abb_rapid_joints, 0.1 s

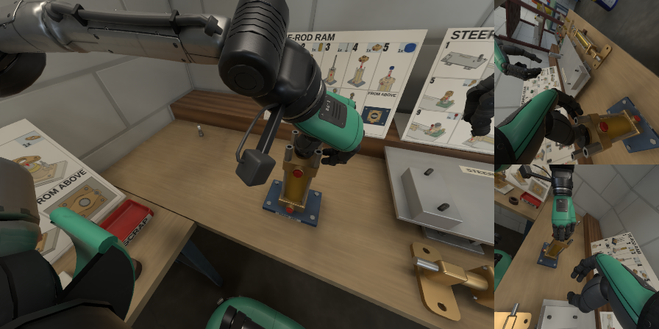R joints 110 66 -69 108 119 -83 -22, 441 -183 1121, 1 0 -100, 33 94 0, 26, tips 14 26 124, 24 67 125, 6 67 125, -10 40 66, -21 39 59. L joints 138 48 -105 133 88 -50 1, 411 22 1044, 48 13 -87, -15 99 6, 17, tips 16 -31 124, 24 -64 126, 6 -63 125, -10 -40 62, -21 -39 57. Torso joints 206. Base. Head 24 36. Camera 153 36 1256, 63 33 -71, 40 -91 -7
T_ROB_R: MoveAbsJ [110.2,65.7,-68.8,108.0,118.5,-82.6,-21.5], vmax, fine, tool0;
T_ROB_R: g_MoveTo 25.8;
T_ROB_R: Set_thumb [14.5,26.5,124.0];
T_ROB_R: Set_index [23.7,67.1,125.2];
T_ROB_R: Set_middle [6.2,67.5,124.9];
T_ROB_R: Set_ring [-9.9,40.2,65.9];
T_ROB_R: Set_little [-21.1,38.7,59.3];
T_ROB_L: MoveAbsJ [138.0,48.2,-104.9,133.4,87.7,-50.4,0.7], vmax, fine, tool0;
T_ROB_L: g_MoveTo 16.8;
T_ROB_L: Set_thumb [15.5,-31.5,124.2];
T_ROB_L: Set_index [24.3,-63.6,125.7];
T_ROB_L: Set_middle [6.2,-62.9,125.4];
T_ROB_L: Set_ring [-9.8,-39.6,62.2];
T_ROB_L: Set_little [-20.9,-38.6,56.6];
Set_torso [206.1];
Set_base [0.0,0.0,0.0];
Set_head [24.1,36.1];

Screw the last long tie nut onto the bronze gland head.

T_ROB_R: MoveAbsJ [110.2,65.8,-68.8,107.9,118.5,-82.6,-21.6], vmax, fine, tool0;
T_ROB_R: Set_thumb [14.6,26.4,124.0];
T_ROB_R: Set_ring [-10.3,39.5,65.4];
T_ROB_R: Set_little [-20.7,38.6,59.2];
T_ROB_L: MoveAbsJ [143.1,36.3,-105.9,132.2,79.5,-64.7,35.8], vmax, fine, tool0;
T_ROB_L: g_MoveTo 17.1;
T_ROB_L: Set_thumb [15.7,-31.9,124.2];
T_ROB_L: Set_index [23.3,-62.6,125.7];
T_ROB_L: Set_middle [6.2,-62.7,125.0];
T_ROB_L: Set_ring [-9.6,-40.2,64.4];
T_ROB_L: Set_little [-20.9,-38.6,58.3];
